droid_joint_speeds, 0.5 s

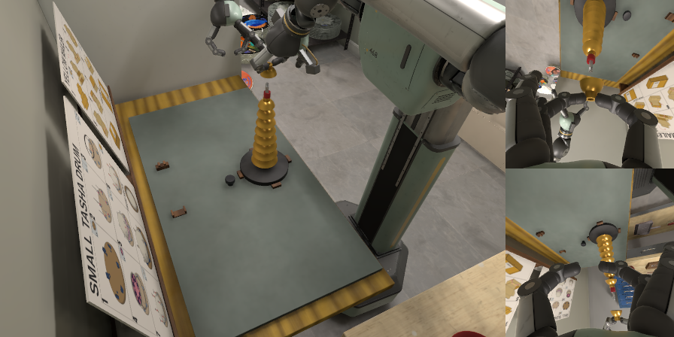R joints 121 72 -102 114 -74 34 -27, 477 -268 1156, 10 52 -85, -98 19 1, 24, tips 0 -22 129, 23 102 129, 0 20 130, -23 102 129. L joints 126 35 -91 117 -59 27 26, 451 -28 1253, 13 -51 -85, 96 28 -2, 11, tips 0 17 129, 23 -77 145, 0 -12 131, -23 -78 145. Torso joints 774. Base. Camera 731 629 1680, -23 -63 -74, -94 34 0

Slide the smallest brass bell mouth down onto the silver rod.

[0.00, 0.00, 0.00, 0.00, 0.00, 0.00, 0.00, 0.80, 0.000, 0.000, 0.000, 0.000, 0.000, 0.000, 0.000, 0.000, 0.000, 0.000, 0.000, 0.000, -0.01, -0.04, 0.01, -0.02, 0.01, 0.00, 0.01, 1.00, 0.000, 0.008, 0.005, 0.000, -0.003, -0.002, 0.000, -0.010, 0.006, 0.000, -0.004, -0.002, 0.000, 0.000, 0.000, 0.000]
